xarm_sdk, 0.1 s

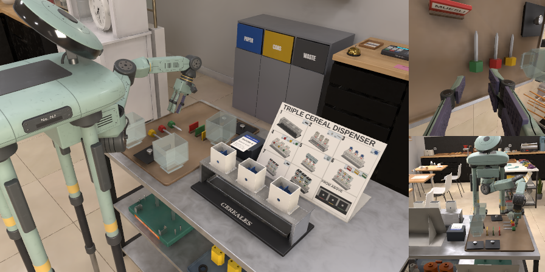R 702 200 89, -50 0 -86, -86 1 50, 40. Base. Camera -250 -961 892, 59 59 -54, 71 -71 0
arm.set_servo_cartesian([702.2, 200.0, 89.1, 149.8, -0.2, -90.4])
arm.set_gripper_position(283)
base.move(0.0, 0.0, 0.0)

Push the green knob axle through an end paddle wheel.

arm.set_servo_cartesian([692.2, 199.8, 68.3, 149.8, -0.2, -90.4])
base.move(-0.1, 0.1, 0.0)
